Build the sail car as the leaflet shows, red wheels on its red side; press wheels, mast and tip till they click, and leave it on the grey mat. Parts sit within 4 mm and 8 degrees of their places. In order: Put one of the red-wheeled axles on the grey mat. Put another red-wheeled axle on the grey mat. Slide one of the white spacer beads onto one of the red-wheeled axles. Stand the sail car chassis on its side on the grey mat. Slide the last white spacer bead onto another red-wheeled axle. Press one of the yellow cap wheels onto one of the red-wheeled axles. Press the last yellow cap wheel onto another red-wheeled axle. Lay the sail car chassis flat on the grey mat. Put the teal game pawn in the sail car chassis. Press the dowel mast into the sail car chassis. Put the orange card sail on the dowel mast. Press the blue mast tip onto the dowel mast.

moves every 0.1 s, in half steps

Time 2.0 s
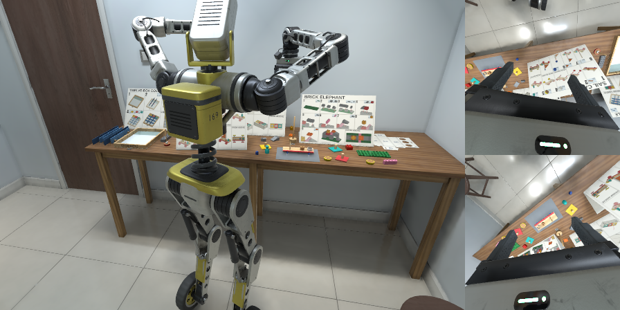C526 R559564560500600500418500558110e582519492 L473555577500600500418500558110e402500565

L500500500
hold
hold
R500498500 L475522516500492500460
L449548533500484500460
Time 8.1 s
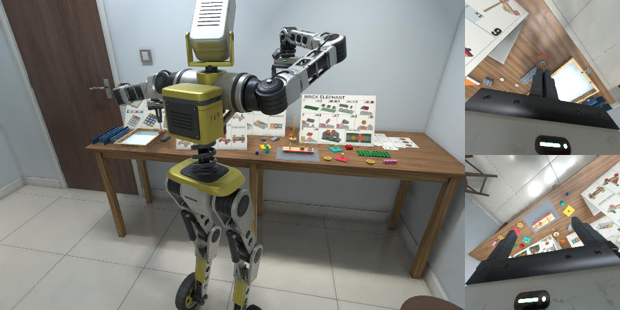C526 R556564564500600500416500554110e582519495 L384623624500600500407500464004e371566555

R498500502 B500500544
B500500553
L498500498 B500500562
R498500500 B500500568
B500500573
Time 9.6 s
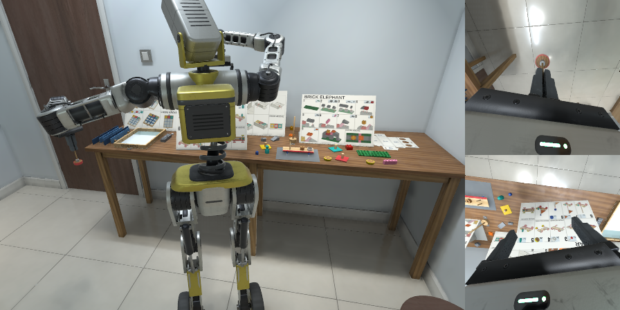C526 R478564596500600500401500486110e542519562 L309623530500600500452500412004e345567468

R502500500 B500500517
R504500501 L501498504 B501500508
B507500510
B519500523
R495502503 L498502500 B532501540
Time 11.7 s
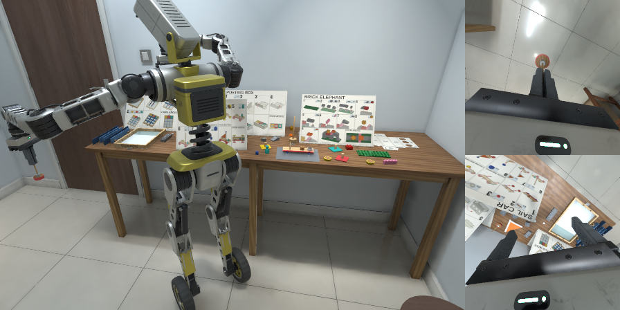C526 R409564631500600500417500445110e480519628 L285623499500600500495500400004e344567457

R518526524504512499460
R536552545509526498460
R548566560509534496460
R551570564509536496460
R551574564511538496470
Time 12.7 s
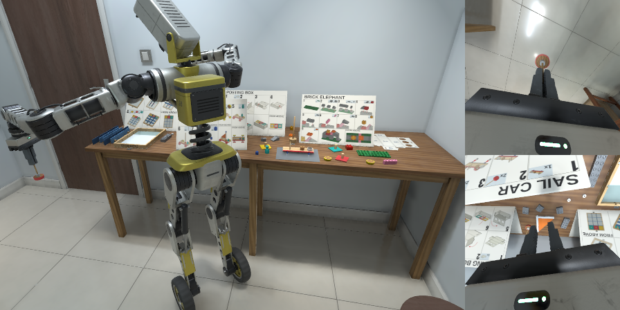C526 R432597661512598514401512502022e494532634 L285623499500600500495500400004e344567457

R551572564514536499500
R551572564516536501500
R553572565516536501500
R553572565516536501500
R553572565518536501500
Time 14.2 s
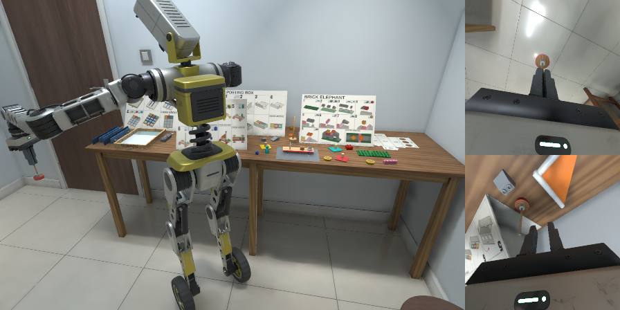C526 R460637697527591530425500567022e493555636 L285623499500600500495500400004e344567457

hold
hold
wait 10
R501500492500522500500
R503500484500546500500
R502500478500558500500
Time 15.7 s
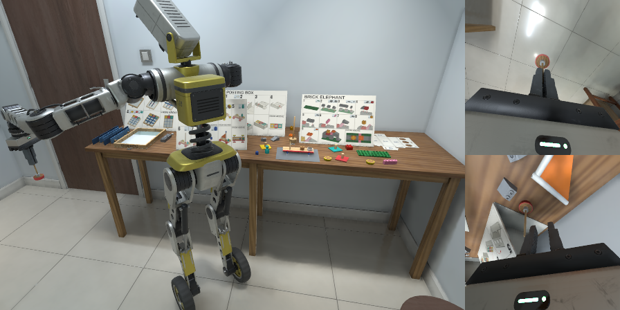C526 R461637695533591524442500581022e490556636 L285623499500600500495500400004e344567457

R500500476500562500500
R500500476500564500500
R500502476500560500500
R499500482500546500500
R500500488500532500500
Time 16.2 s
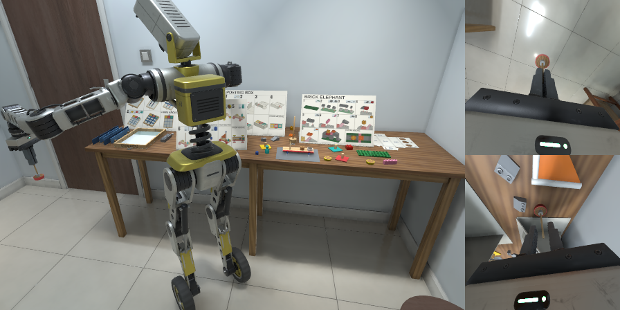C526 R461637689540592504490500599022e482560634 L285623499500600500495500400004e344567457

R501500494500516500500
hold
hold
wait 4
R522516502
R544530502
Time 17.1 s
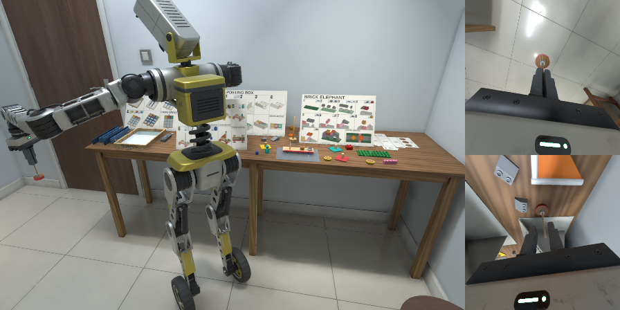C526 R463638689540592503494500600022e482561634 L285623499500600500495500400004e344567457

R551534501
R538526501
R520514502
hold
hold
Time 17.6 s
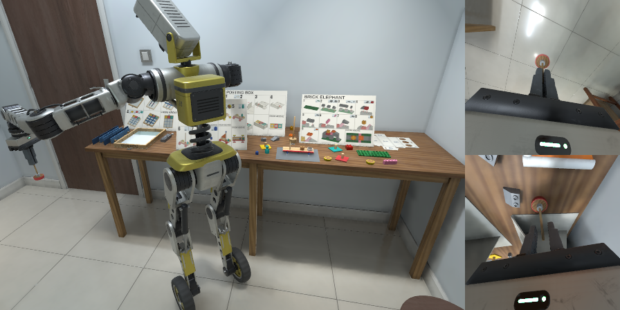C526 R471643689540592503494500600022e487563634 L285623499500600500495500400004e344567457

R500500500500500500478
hold
hold
hold
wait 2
Le502512502
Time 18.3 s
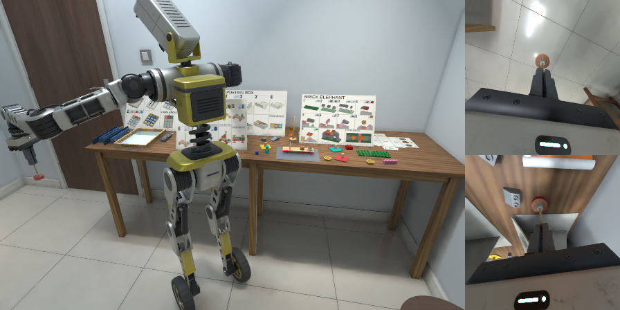C526 R471643689540592503494500600004e487563634 L285623499500600500495500400004e344567457

Le507534507
Le508548514
Le509552520
Le508552524
Le509552528
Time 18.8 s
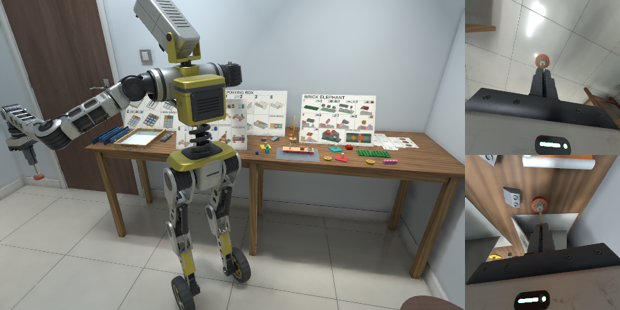C526 R471643689540592503494500600004e487563634 L285623499500600500495500400004e346578461

Le508550532
Le508546536
hold
hold
hold
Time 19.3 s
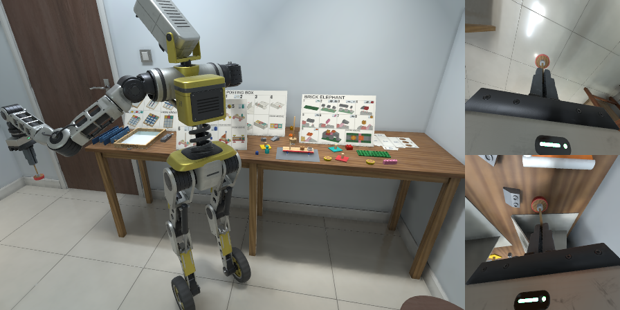C526 R471643689540592503494500600004e487563634 L285623499500600500495500400004e347587468

R498468500 L529492520500512500500
R498434500499500504500 L558486539500526500500e514494470
R500412500500500512500e547434509 L576480551500532500500e510476457
R498406498499500518500 L581478556500536500500e503462460
R494404499498500520500 L584478560500538498500e496452465
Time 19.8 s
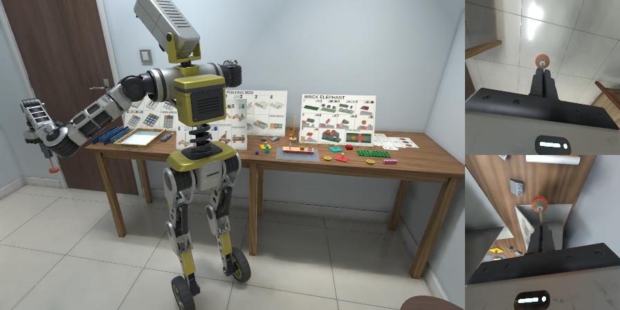C526 R470626689533594503494499600004e497550636 L299619509499600499473499404004e349583460

R494404499498500520500 L586480561500538498500e489446473
R496404501498502520500 L588480561500536498500e486460489
R496404499496502520500 L588480561501536496500
R494404499498500520500 L586478563503538496500
R494406501499500518500 L582478560502538498500
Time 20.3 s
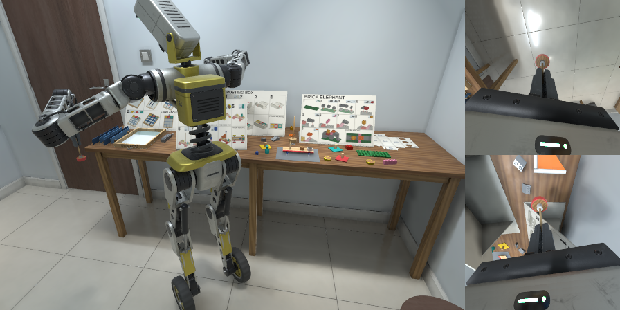C526 R469600689514599501494500600004e509539634 L322614525499600499441499419004e345573459

R496422501499500516500 L572482550500532500500
R496442499500500512500 L559486542500526498500e471452523
R496450499498500510500 L554486538502522498500e479478527
R498456500499500508500 L556486539502522498500e484520540
R500468502499500508500 L559486542500526498500
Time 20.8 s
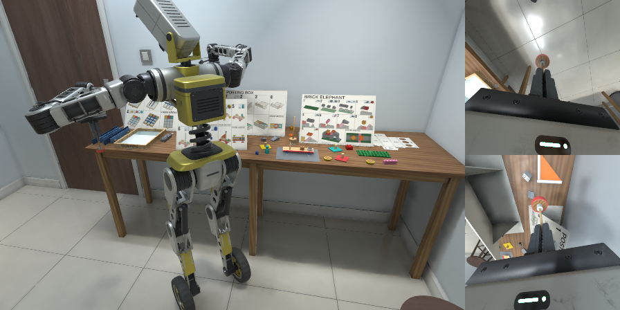C526 R468583689503600500494500600004e512533632 L339610537499600500423499436004e338566466

R500476502499500506500 L563484546500528498500
R500486500 L572480552500532500500
L581478556500534500500e489546604
L584478560500536500500e482512607
L584478560500538500500e480488606
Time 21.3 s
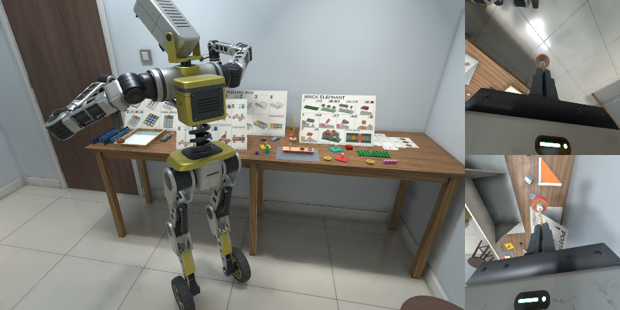C526 R468579689500600500494500600004e512532632 L360604552499600500407499463004e335579491

L585478558500538498500e490482610
L585480558500536498500e500480612
L585480558500536498500e509480614
L584478560500536498500e520478613
L584478560500536498500e532480612
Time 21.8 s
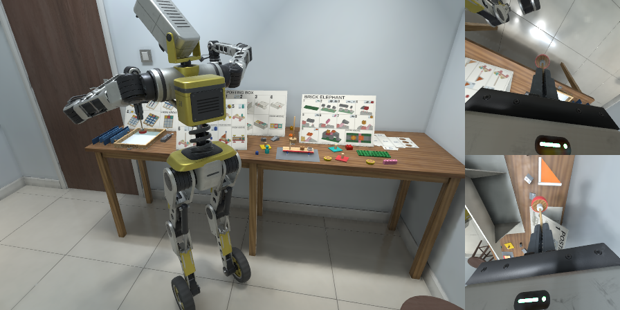C526 R468580689500600500494500600004e512533632 L383599568500600499400500497004e335574523

L585484558502536498500e540472603
L581504556502536500500e535460586
L574528550500532500500e526454566
L551558534500522498500e514464535
L525578519502510498500e501480508
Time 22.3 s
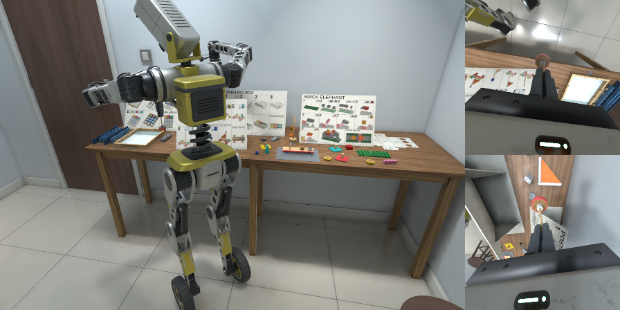C526 R468580689500600500494500600004e512533632 L403603582499600499404499527004e344564544

R498498500 L507570507502504498500e495498495
L500548500
L498524498
hold
L500500500
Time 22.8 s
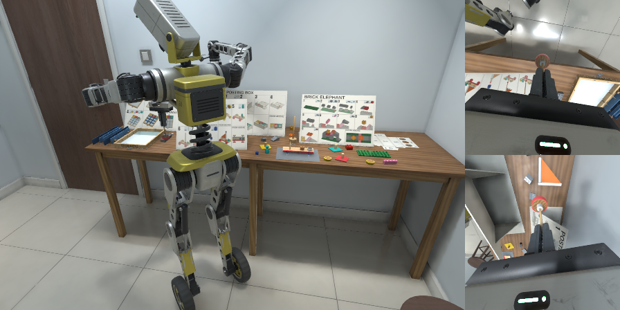C526 R468579689500600500494500600004e512533632 L403614582500600500404500529004e343565543

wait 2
B500500496
B500500490
B500500483
B500500476
R502500500 B500500470
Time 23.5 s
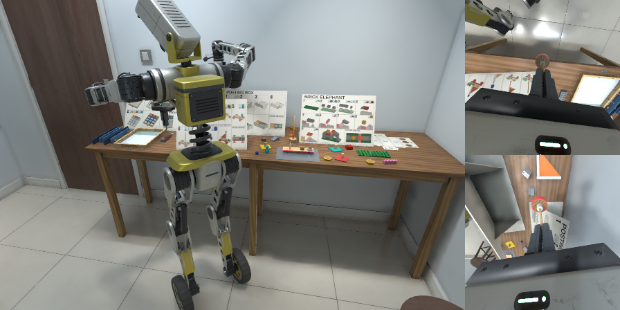C526 R476579688500600500499500600004e517533629 L406614585500600500406500533004e344565548

B500500463
B500500457
R502500498 B500500451
L502500500 B500500446
B500500440
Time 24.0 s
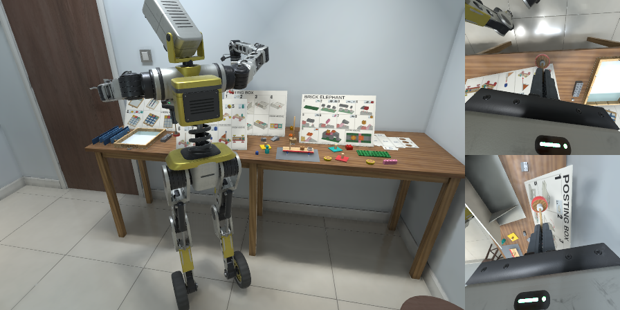C526 R505579682500600500516500599004e535533617 L418614592500600500413500549004e351565567

B500500436
R502500500 B501500431
B501500428
B500500424
B500500422
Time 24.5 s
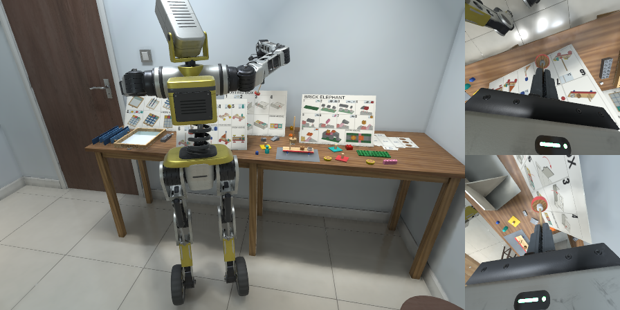C526 R546579664500600500541500591004e558533593 L438615600500600500429500570004e367565593

R500500498 B501500419
B501500418
B500500417
B500500417
B500500416
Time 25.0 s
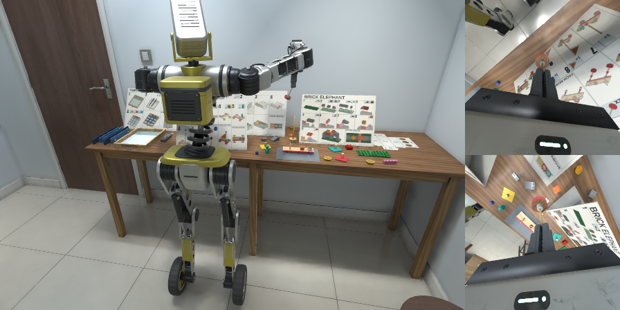C526 R585579628500600500568500574004e575533558 L464614601500600500454500589004e394565617

B501500417
L502500500 B501500419
B500500421
B500500423
B500500426
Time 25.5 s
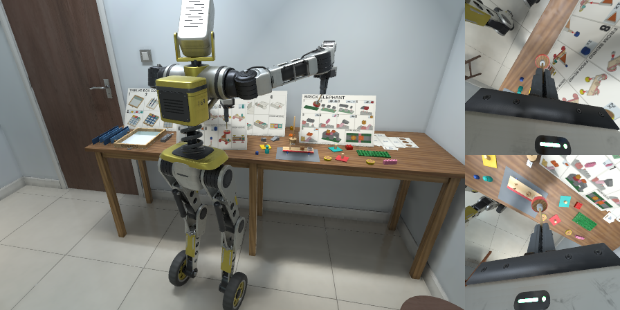C526 R612579584500600500587500550004e581533520 L488614595500600500483500599004e426565631

B501500429
B501500433
L498500502 B500500438
B500500443
B500500449
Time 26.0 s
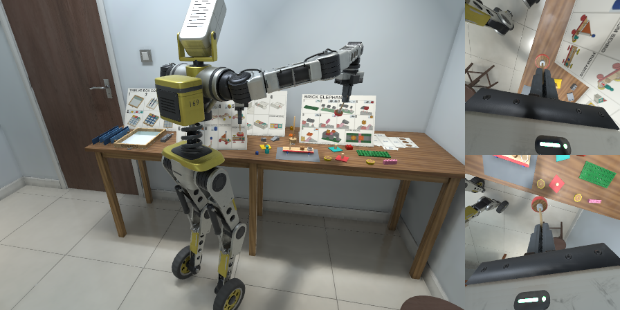C526 R623579544500600500596500527004e577533489 L505614585500600500508500600004e454565636

R500500502 B500500454
B500500460
R500500502 B501500467
B501500473
B500500480
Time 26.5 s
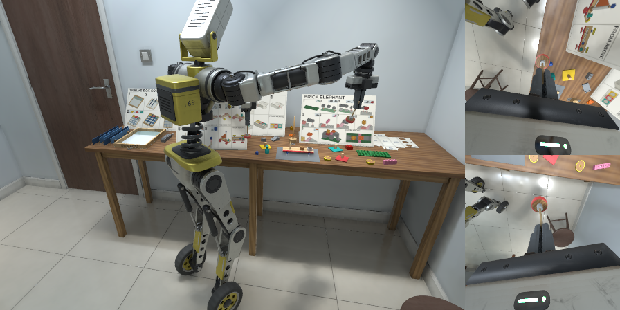C526 R625579520500600500599500513004e571533472 L514614577500600500522500598004e471565635

B500500487
R500498502 B500500494
L500500502
hold
hold
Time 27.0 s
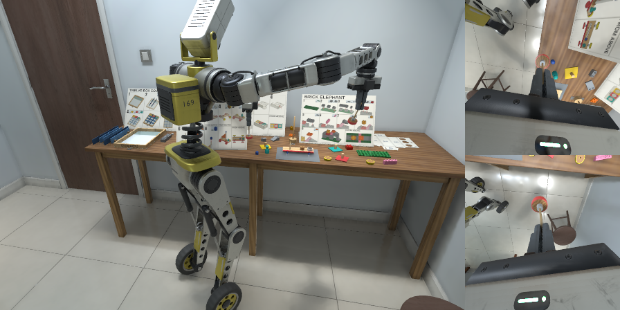C526 R624579516500600500599500510004e570533470 L515614576500600500524500597004e473565634

hold
L525508517500486500500
L554514537500472500500
L571520546500464500500
L576522549500462498500
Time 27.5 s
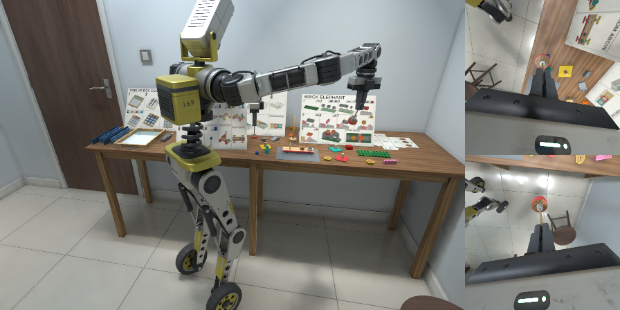C526 R624579516500600500599500510004e570533470 L525617582500600500507500600004e474565633

L578522551500460498500
L580520551500460500500
L580522553500460500500
L580522553500460498500
L580524551500458498500
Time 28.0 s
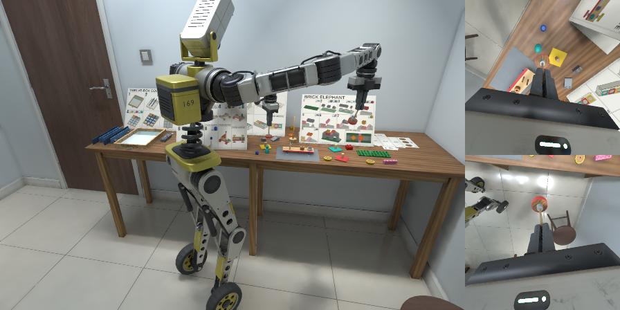C526 R624579516500600500599500510004e570533470 L546623597499600500470500595004e481566628

L576526549502460498500
L564542540502468498500
L547554531500476498500
L525552517500488498500
L509538506
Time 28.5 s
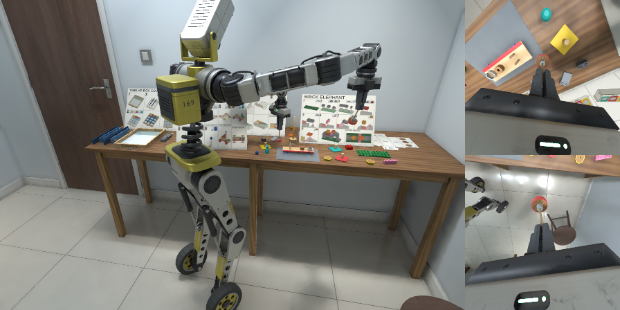C526 R625579516500600500599500510004e570533470 L561634607500600500446500584004e490569617

L500520500
L500506500
hold
hold
hold
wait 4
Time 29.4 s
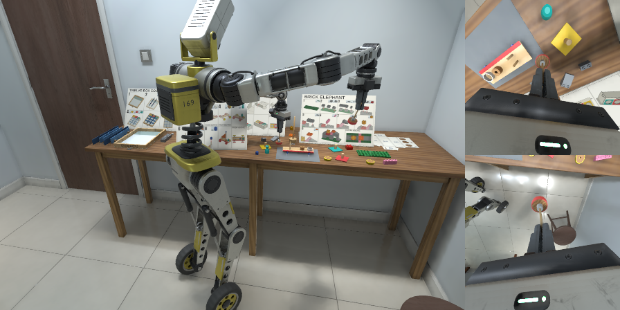C526 R624579516500600500599500510004e570533470 L561637607500600500446500584004e490571616

L498516500
L498532498
L498534498
L498524500
L500514500
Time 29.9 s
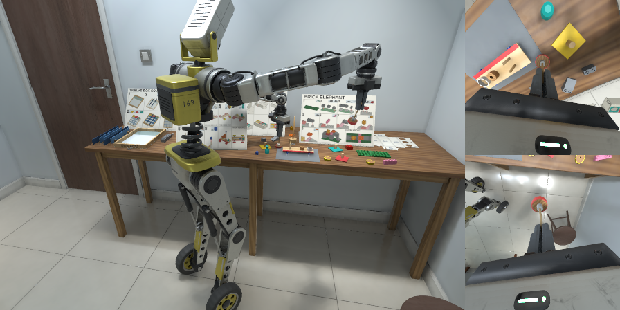C526 R624579516500600500599500510004e570533470 L561643606500600500446500584004e490573614

hold
hold
L500500502500498500518
hold
hold
hold
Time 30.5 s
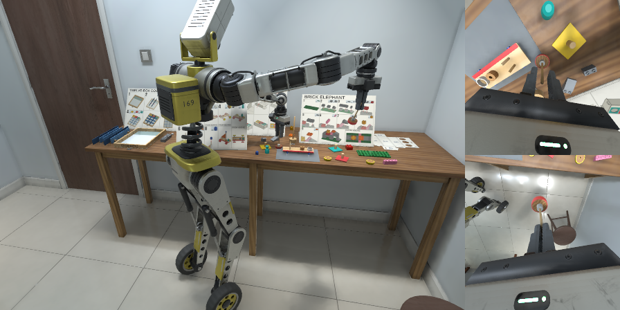C526 R624579516500600500599500510004e570533470 L561644607500600500445500584022e491574614

L500494500
L500464500
L500430500
L500408500502494498500
L502400500505488495500
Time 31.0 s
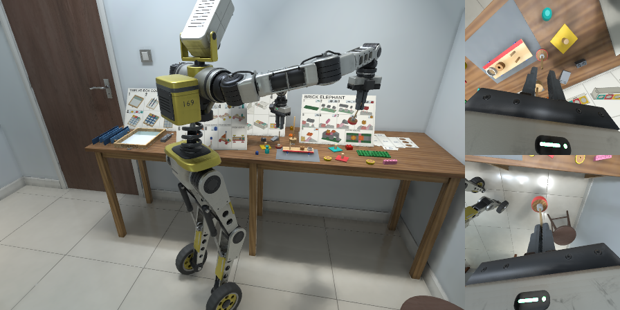C526 R624579516500600500599500510004e570533470 L561628607501600502443499582022e490568618

L502396500505486493500
L502394502505484493505
L502394502507482493500e498456512
L502396502507482493500
L502396500507482493500
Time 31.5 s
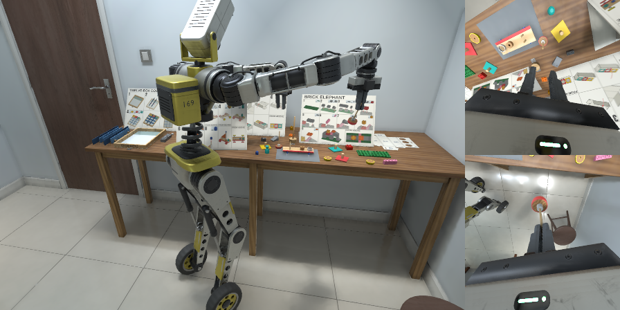C526 R624579516500600500599500510004e570533470 L561599607508599509430499572027e489555623

L502394502508482491500
L502400502507482493500
L502408502505484493500
L502428500505488495500
L502452500503492496500
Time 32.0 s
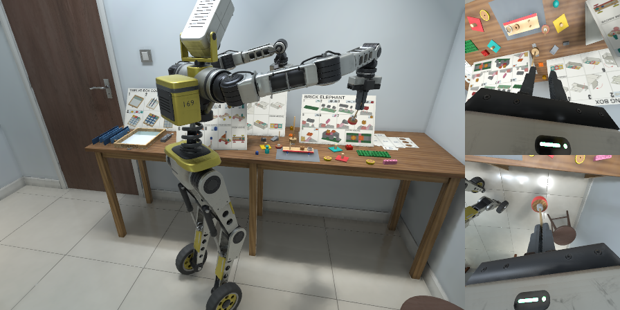C526 R624579516500600500599500510004e570533470 L562576608512598516421500562027e489541622

L502478500
L500494502500498500500
hold
hold
B500500501
B500500506
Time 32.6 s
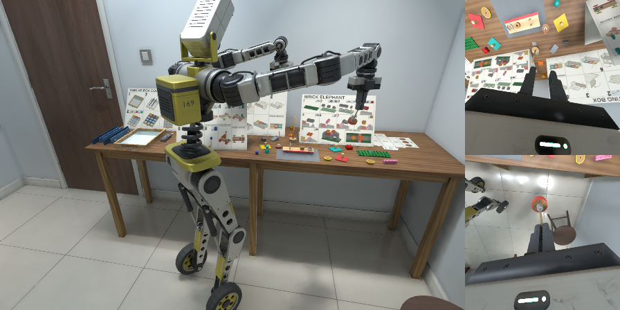C526 R624579516500600500599500510004e570533470 L562573608512598516420500560027e489539621

B500500517
B500500530
R499500504 B500500541
R499500504 B499500551
L498500502 B499500560
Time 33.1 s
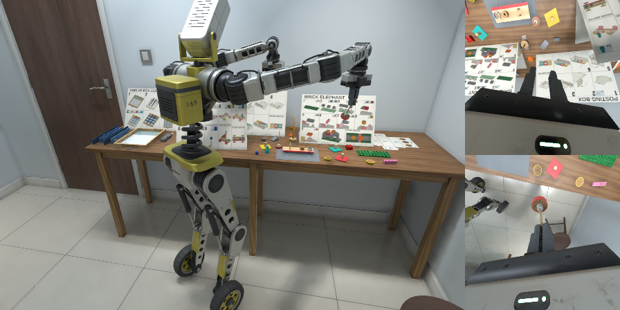C526 R624579537499600500597501523004e575533485 L550573620510598518413500550027e477540625

R500498502 B500500567
B500500572
R500500502 L500502502 B499500575
B499500576
R498500500 B500500575
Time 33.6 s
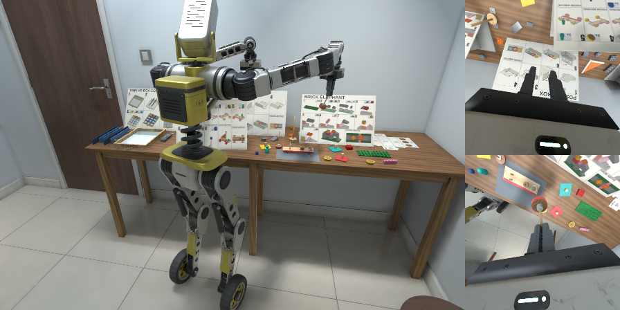C526 R613579582500600500588501548004e580533519 L519574642505598520403500524027e447540627

B500500572
B499500567
B499500560
R500498498 L500498498 B500500552
B500500542
